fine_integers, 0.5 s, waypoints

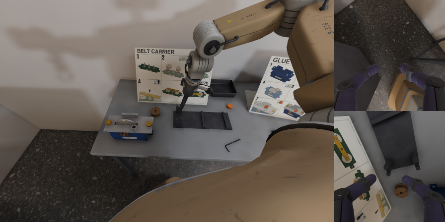R 401 -311 979, 20 -1 -98, -60 79 -13, 46, tips 0 -32 146, 0 30 147. L 346 429 1023, 32 14 -94, 41 -91 0, 36, tips 0 27 146, 0 -26 146. Base. Head -29 53. Camera 78 -38 1440, 53 -29 -80, -48 -88 0
40051,-31066,97897,-9644,27928,-1100,4564,0,-3178,14634,0,3046,14692,34595,42897,102323,-29527,-6388,-5352,3647,0,2679,14599,0,-2628,14637,0,0,0,-4994,9200

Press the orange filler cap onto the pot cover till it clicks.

40502,-30877,97748,-9671,27976,-1112,4557,0,-3185,14632,0,3057,14686,35073,43068,102079,-29547,-6394,-5279,3653,0,2677,14603,0,-2637,14631,-4276,-867,-633,-4986,9200
